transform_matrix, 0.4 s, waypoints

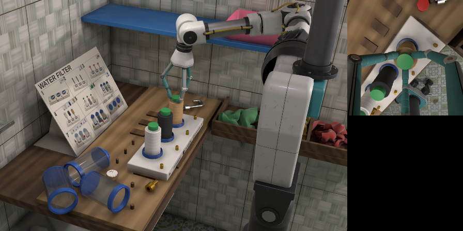R 453 -539 946, 9 -1 -100, -99 -12 -9, 33, tips 0 -23 198, 19 11 199, -21 13 198. Base. Camera -25 841 1702, 29 -82 -50, -93 -36 5
matrix: 0.123 -0.988 0.094 0.453 -0.992 -0.125 -0.011 -0.539 0.022 -0.092 -0.996 0.946; gripper: 0.033; thumb: 0.000 -0.023 0.198; index: 0.019 0.011 0.199; middle: -0.021 0.013 0.198
base: 0.000 0.000 0.000

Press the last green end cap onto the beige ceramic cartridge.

matrix: 0.131 -0.988 0.087 0.459 -0.991 -0.132 -0.011 -0.526 0.022 -0.085 -0.996 0.976; gripper: 0.058; thumb: 0.000 -0.036 0.199; index: 0.032 0.019 0.199; middle: -0.033 0.020 0.199
